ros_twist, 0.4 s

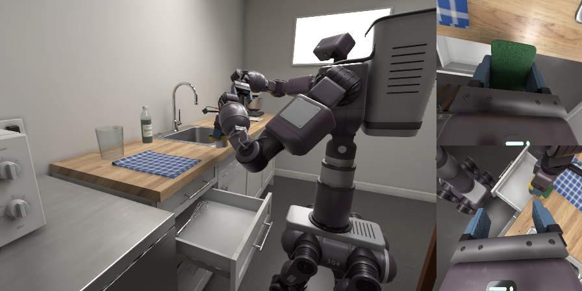R 525 -35 565, -39 62 -68, 70 68 22, 80. L 565 160 400, 25 2 -97, 1 -100 -2, 61. Camera 111 1136 643, 41 -87 -26, -90 -43 1

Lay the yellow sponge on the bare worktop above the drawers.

right_twist: {linear: {x: 0.047, y: -0.018, z: -0.090}, angular: {x: 0.33, y: 0.41, z: -0.44}}
right_gripper: {position: 0.080}
left_twist: {linear: {x: 0.126, y: -0.057, z: 0.109}, angular: {x: -0.01, y: 0.14, z: 0.00}}
left_gripper: {position: 0.055}
